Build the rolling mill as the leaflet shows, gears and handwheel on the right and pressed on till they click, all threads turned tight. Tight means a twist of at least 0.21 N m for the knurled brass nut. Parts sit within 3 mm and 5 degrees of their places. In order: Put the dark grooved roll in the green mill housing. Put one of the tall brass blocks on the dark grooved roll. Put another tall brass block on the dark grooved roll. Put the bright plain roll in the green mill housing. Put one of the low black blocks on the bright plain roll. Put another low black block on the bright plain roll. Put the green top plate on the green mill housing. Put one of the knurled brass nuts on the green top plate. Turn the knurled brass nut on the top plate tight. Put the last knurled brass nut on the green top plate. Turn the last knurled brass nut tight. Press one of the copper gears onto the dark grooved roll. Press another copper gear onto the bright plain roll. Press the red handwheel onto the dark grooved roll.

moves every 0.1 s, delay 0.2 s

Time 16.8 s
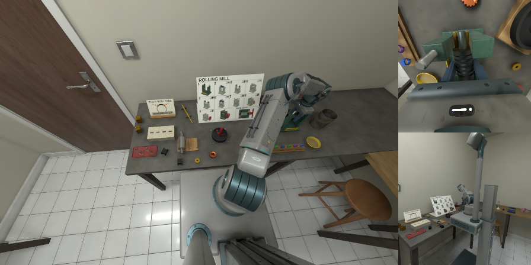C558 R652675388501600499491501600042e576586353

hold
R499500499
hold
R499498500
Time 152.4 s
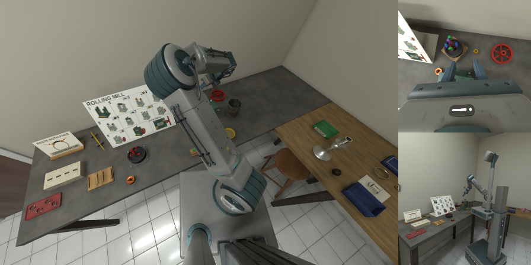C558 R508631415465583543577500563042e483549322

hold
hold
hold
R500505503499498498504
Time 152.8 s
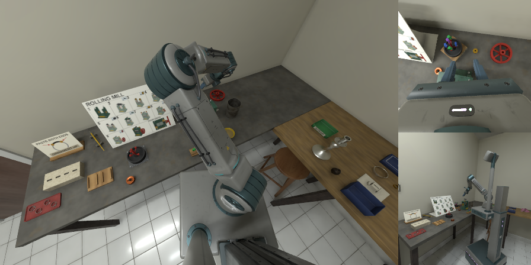C558 R508631415465583543577500563042e483549322

R499512507499495495500
R498523515497490491500
R497532521496486487500
R496542527494482483500e491544534
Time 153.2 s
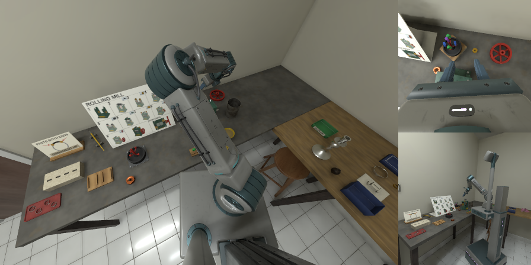C558 R508635417466585540574498567046e482553326

R496548530493479481500e493553538
R495552533491476481500e500558540
R496552533491475483500e507560539
R497551531490477485500
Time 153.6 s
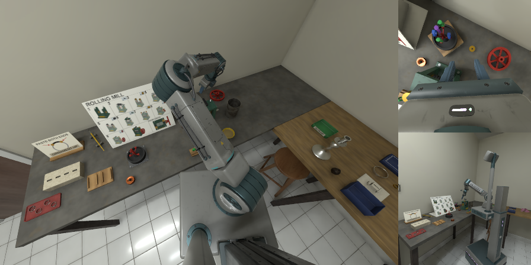C558 R506653429480595523551490585046e480574341

R497548528491479487500
R497542522493483491500
R498534516495488494500
R498522509497494497500
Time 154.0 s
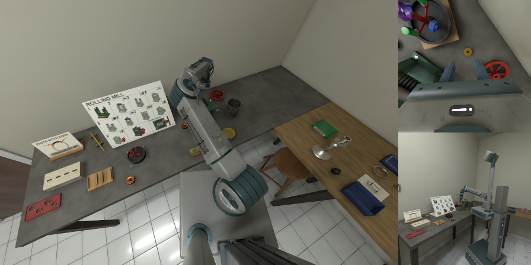C558 R505674441496600504519497598046e488598355

R499514504499497499500
R499506501
hold
hold
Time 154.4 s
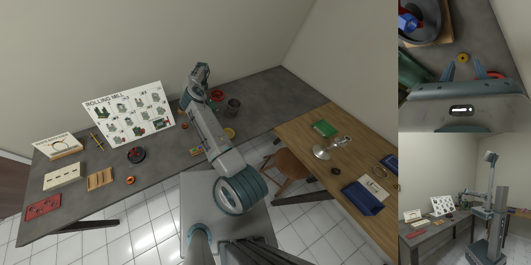C558 R504683444500600500510500599046e492605358

R500502499
R500506499
R500512498
R500517498
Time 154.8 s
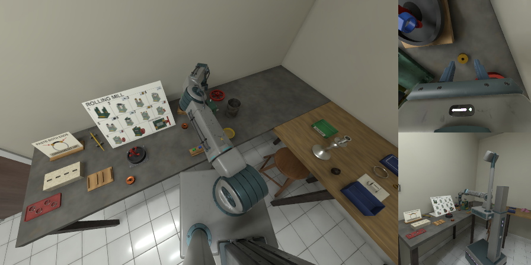C558 R504684444500600500510500600046e492605358

R499519498e497512498
R499518499500501499500
R499514499
R500508500500500500500
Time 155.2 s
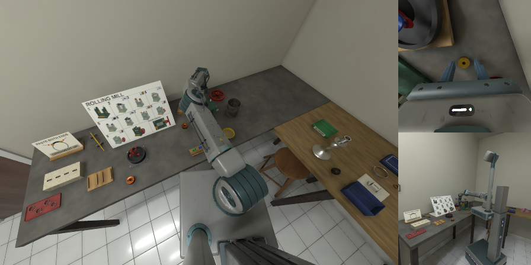C558 R504692443500600500510500599046e491610358

hold
hold
hold
R500500499500500500460
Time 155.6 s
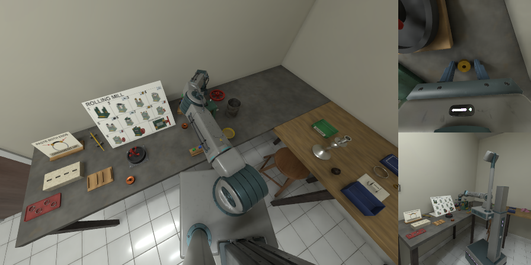C558 R504694443500600500510500599046e491611358

R500500500500500500460
R500500500500500500471
hold
hold
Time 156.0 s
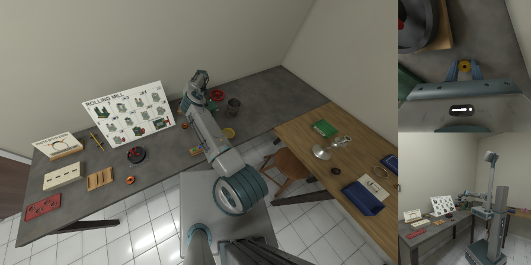C558 R504694443500600500510500599029e491611358

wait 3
R500497500
R500492500500498500500
R500485500500492500500
R500479500500485500500
R500473500500476500500
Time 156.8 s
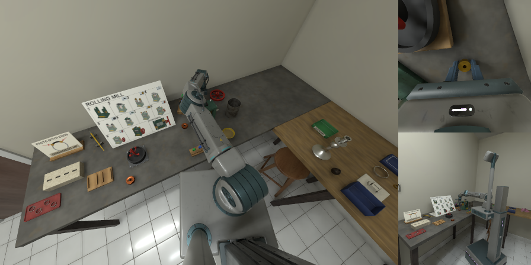C558 R504692443500600500508500600029e491609358

R500470499500468500500
R500468499500462500500e499481498
R500468500500459500500e500482497
R500468500500457499500e501481497
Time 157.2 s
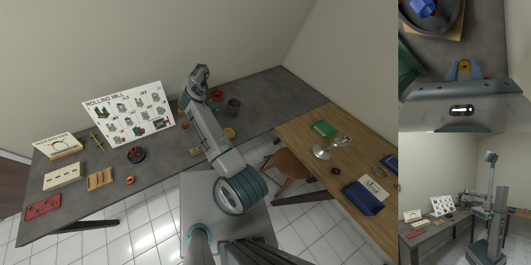C558 R504681443500600500470500595029e490601357

R501468500500457499500e503480497
R500468500500457500500e505481498
R500468500500457500500
R501469499500457500500
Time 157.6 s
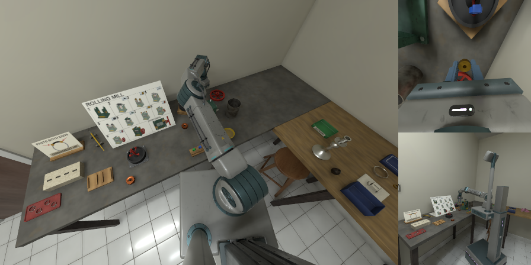C558 R504668443500600500420500561029e491593356

R500469499500457499500
R502472496500457499500
R503475491499456500500e499480491
R506479485499457500500
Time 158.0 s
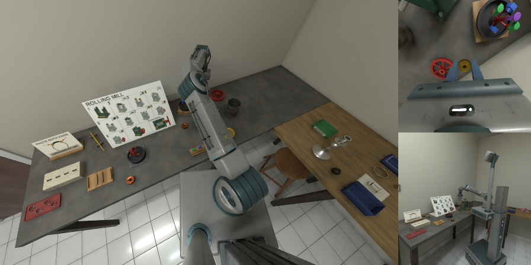C558 R504655443500600500400500502029e494584354

R507483481500457500500
R508486477500457499500
R510487474500457499500
R510489472500456499500e498468479
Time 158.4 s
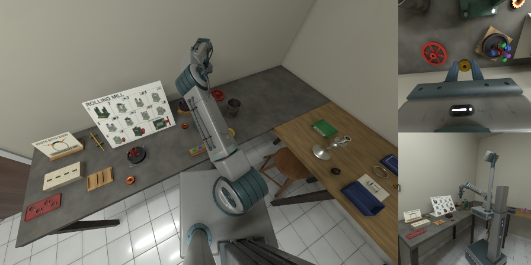C558 R506647436500600500417500444029e492572348

R511489472500456500500e500469479
R510489472499457500500
R510488473499457499500
R510489473500457499500
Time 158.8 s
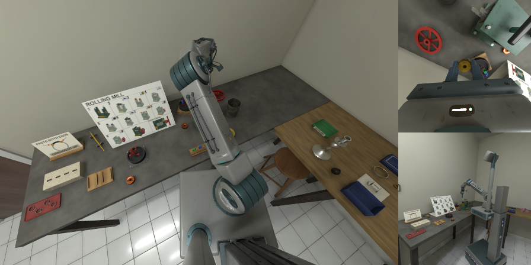C558 R510642425500600500467500406029e493559339

R510489473500457500500e512472478
R510491474500459500500e512475480
R508495477500462500500
R507499481500470499500
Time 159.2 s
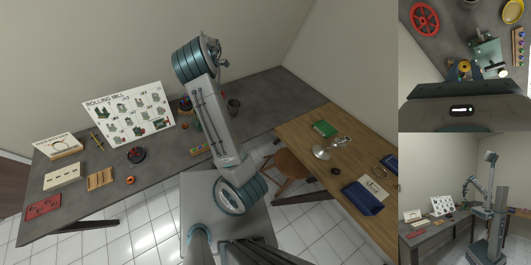C558 R515637413500600500527500404029e498547331

R506503486500478499500
R503506492499487500500
R501506497499494500500
R501504499500498500500
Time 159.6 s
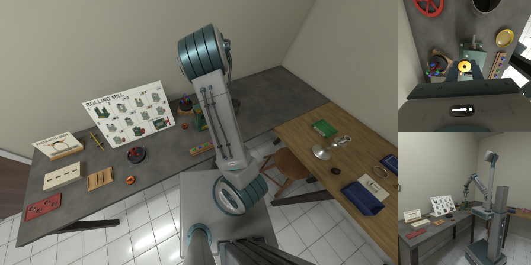C558 R517638406501600500563500422029e502542327

hold
hold
R500500500
hold
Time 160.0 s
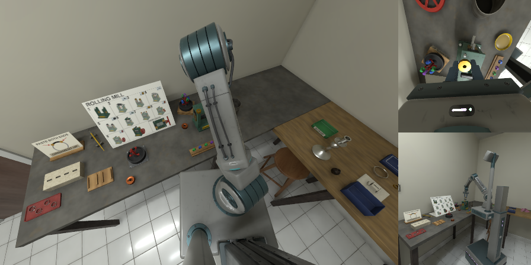C558 R517639405500600500565500424029e502542327

hold
R500501500
R501504501
R501509501
R502513501
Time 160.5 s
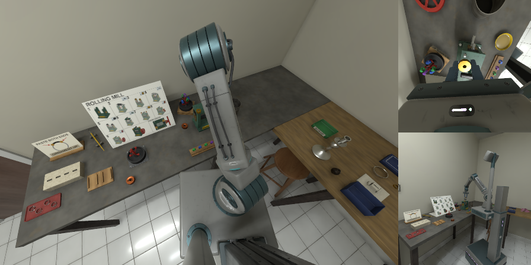C558 R517640405500600500565500424029e502542327

R501516500
R500517500e496508506
R500515500e495507506
R500512499
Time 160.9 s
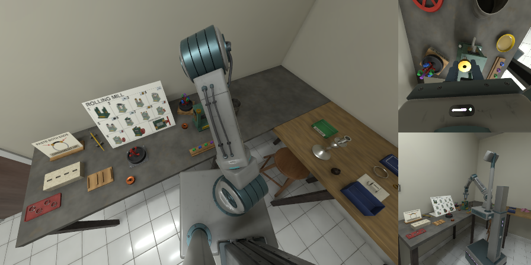C558 R518646406500600500565500424029e501544330

R500508500
R500505500
hold
hold
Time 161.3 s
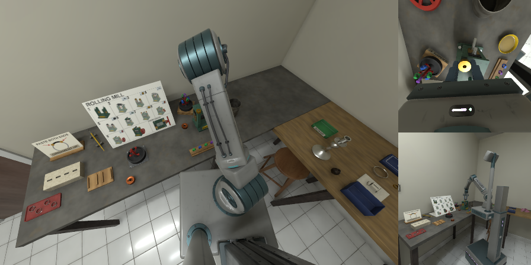C558 R518650406500600500565500424029e500546331

hold
R500502500
R500504500500504500500
R501504500500525500500
R500502500500547501500e484509500
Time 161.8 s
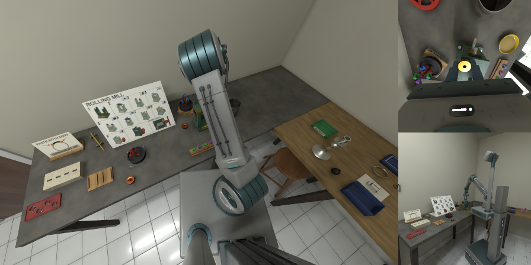C558 R518651406501600500563499423029e500546332

R500501500500559501500
R500502500500562500500e479513500
R500502500500563500500
R500502500500563500500e478515500
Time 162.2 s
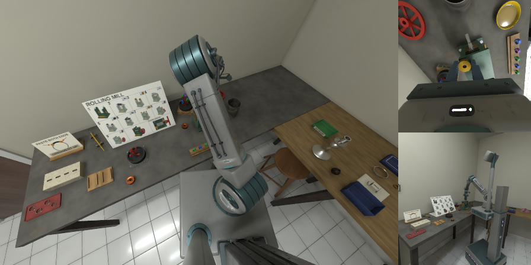C558 R518651406500600500504500400029e495549332

R500502500500563500500
R500502500500563500500e479518500
R500502500500563500500
R500502499500563500500e480519501
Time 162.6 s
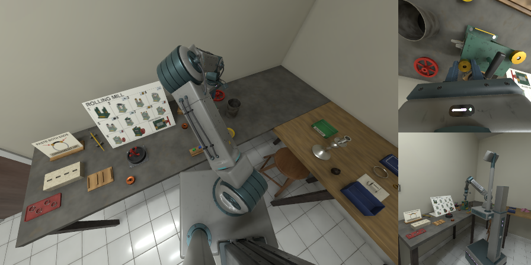C558 R518651406500600500424500435029e487555332

R500502499500562500500
R500503499500562500500e483520502
R500503499500563500500
R500503499500563500500e485521502
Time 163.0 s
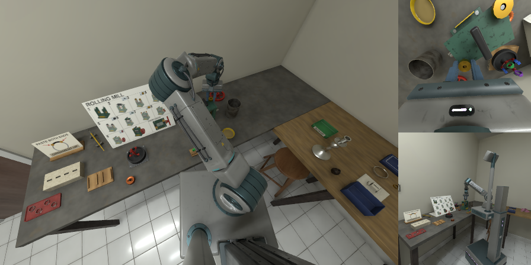C558 R518651406500600500402500518029e479562331

R500503499500563500500
R500503499500563500500e487521503
R500503499500563501500
R500503499500563500500e490520503
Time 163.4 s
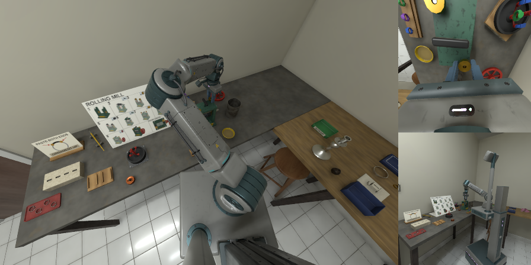C558 R518651406500600500463500593029e472571332

R500503499500562500500
R500503499500562500500e491520503
R500503499500563500500
R500503499500563500500e493519503
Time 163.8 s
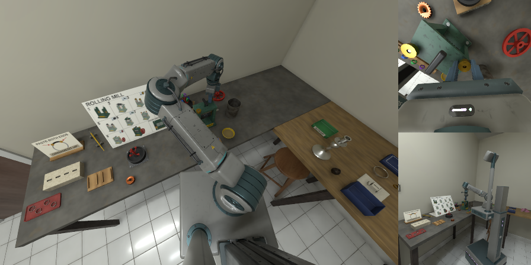C558 R518651406500600500549500587029e468578333

R501503499499563500500
R501503499499563500500e495518503
R501503499500563500500
R501503499500559500500e496515502
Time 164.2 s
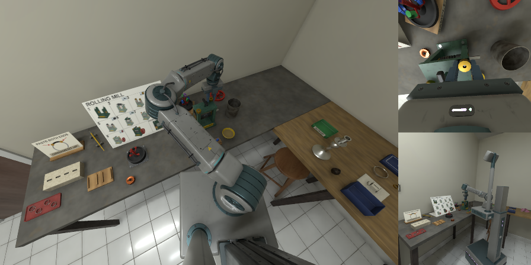C558 R518651406500600500596500526029e466583334

R501503499500538500500
hold
R501503499499503500500
hold
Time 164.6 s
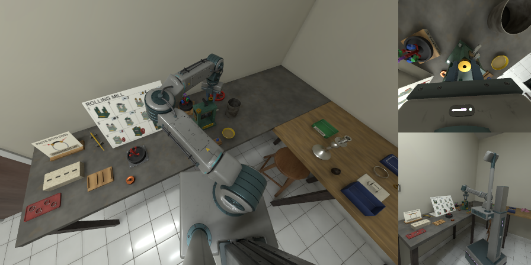C558 R518651406500600501592500461029e465588334

hold
R501503499500476500510
R501503499500453500500e502492499
R500501500500442500500
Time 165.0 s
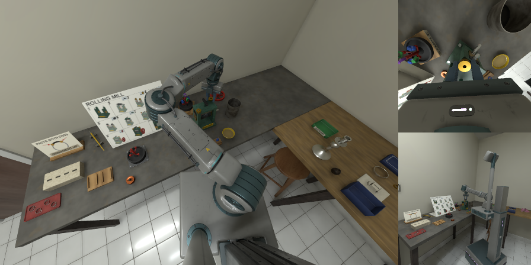C558 R518651406500600500593500463031e465588334

R500500500500441500500e504488499
R500499500500441500500
R500500500500441500500e505487499
R500500500500441500500
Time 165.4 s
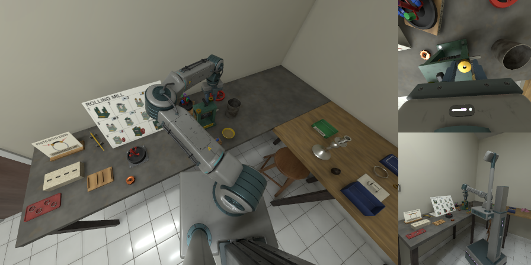C558 R518652406500600500585500553039e467582333

R500500500500441500500e506487499
R500499500500441500500
R500500500500441500500e508485499
R500500500500441500500
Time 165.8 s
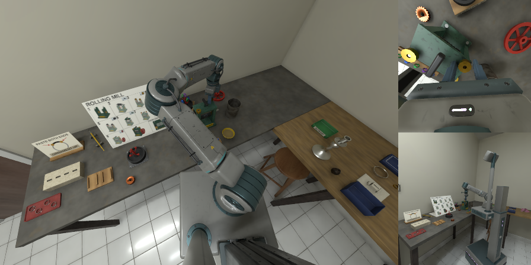C558 R518652406500600500516500599039e469576333

R500499500500441500500e509484498
R500499500500442500500
R500500500500442500500e511485499
R500500500500441500500
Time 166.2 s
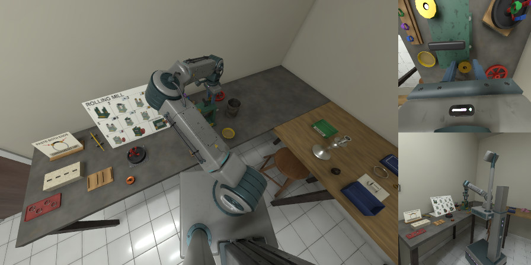C558 R518652406500600500437500577039e473569332

R500500500500441500500e512484499
R501499500500441500500
R500500500500441500500e514484499
R500499500500441500500
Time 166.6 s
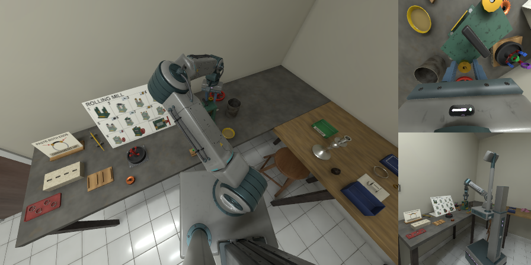C558 R518652406500600500400500503039e479562332

R500499500500441500500e516485499
R500499501501441500500
R500500500501441500500e517486499
R500499500500442500500
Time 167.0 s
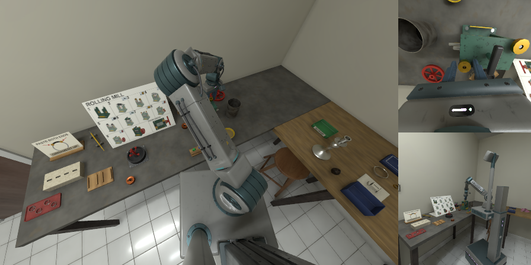C558 R518652406500600500432500427039e486555332

R500500500500449499482
R501500501500488500500e503498500
R501500500500531500500
R500501500500555500500e480513500
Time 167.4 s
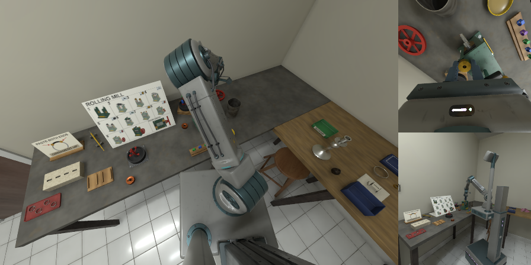C558 R518652406500600500484500401029e491551332

R500501500500560500500
R500501499500559500500e480517501
R500501499500558500500
R500501499499559500500e483518501
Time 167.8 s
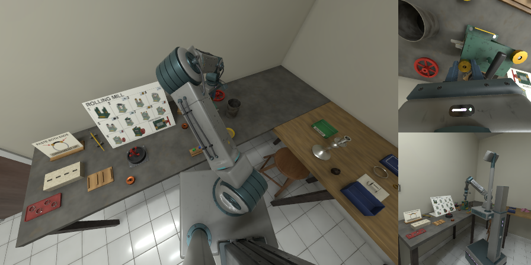C558 R518652406500600500418500443029e484557331

R500501499499559500500
R500501499500559500500e484519501
R500501499500558500500
R500501499500558500500e486519502
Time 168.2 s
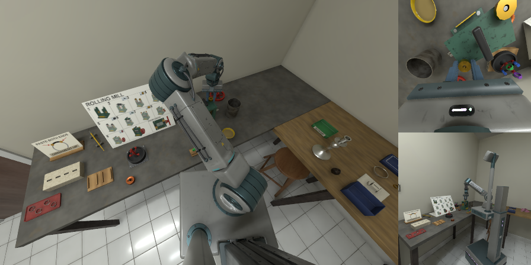C558 R518652406500600500403500524029e477564332

R500501499500559501500
R500502499500559500500e488519502
R500502499500558500500
R500502499500558500500e489519502
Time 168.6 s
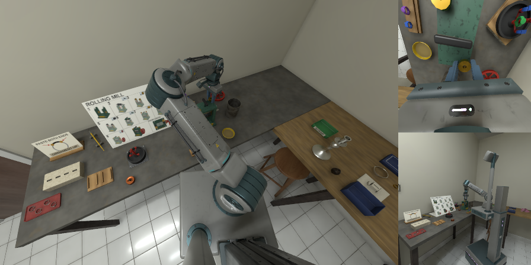C558 R518652406500600500454500589029e472571332

R500502499500559500500
R500502499500559500500e491518502
R500502499500559500500
R500502499500558500500e493517502
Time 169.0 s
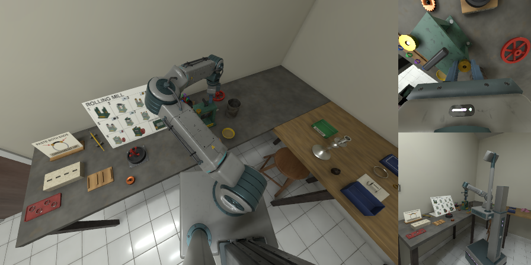C558 R518652406500600500536500593029e468578333

R500502499500558500500
R500502499500559500500e495516502
R500502500500559500500
R500502500500559500500e496515502
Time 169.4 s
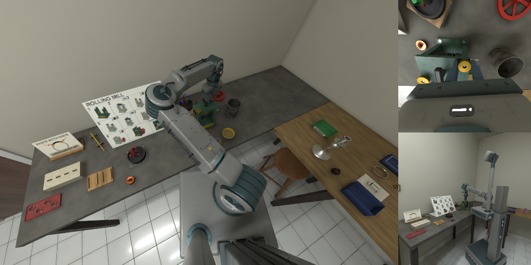C558 R518652406500600500593500536029e466584334

R501502500500555500500
R501502500500535500500
R501502500500514500500
hold
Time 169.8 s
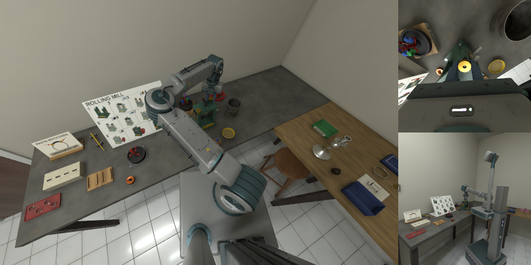C558 R518651406500600500594500466029e465588334

hold
R501502500500476500510e500499500
R501502500500452500500
R501502500500441500500e503489499
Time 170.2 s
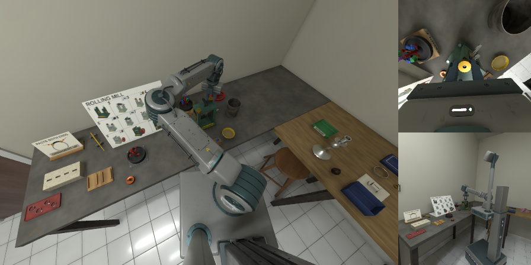C558 R518652406500600500597500474030e465588334

R500500499500440500500
R500500499500441500500e504488498
R500500500500441500500
R501500500500441500500e506487499
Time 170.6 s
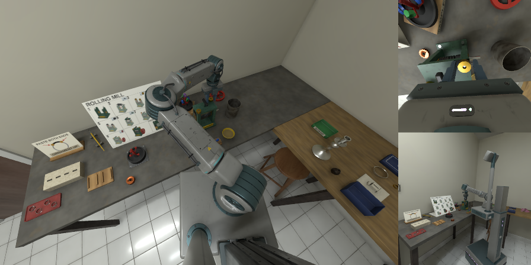C558 R518652406500600500588500547039e466584334

R501500500500441500500
R500499500500441500500e507485499
R500499500500441500500
R500500500500441500500e508485499
